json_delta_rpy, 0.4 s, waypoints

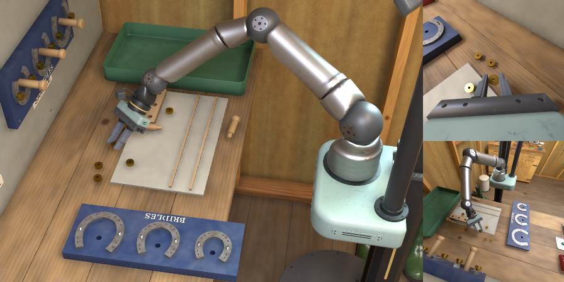R 743 26 56, 45 56 -69, 78 -63 0, 24. Base. Camera 193 1322 1373, 14 -71 -69, -98 -19 0

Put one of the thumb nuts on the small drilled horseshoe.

{"arm": {"position": {"x": -115.6, "y": 88.6, "z": 7.4}, "rotation": {"roll": -0.1, "pitch": 0.2, "yaw": 7.1}, "grip": 0.00}}
